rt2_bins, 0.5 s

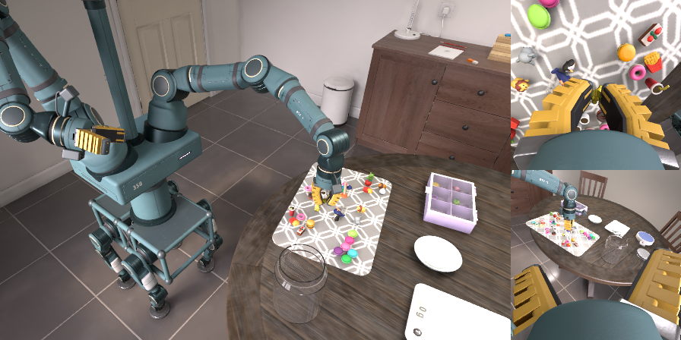R 400 -250 375, 77 59 -24, 64 -66 40, 87. L 726 161 76, 5 -6 -100, -85 -52 -1, 11. Camera 1011 -556 784, -48 62 -62, 79 61 0

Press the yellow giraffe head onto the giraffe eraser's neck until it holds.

0 128 128 128 128 128 128 1 109 142 126 125 128 55 229
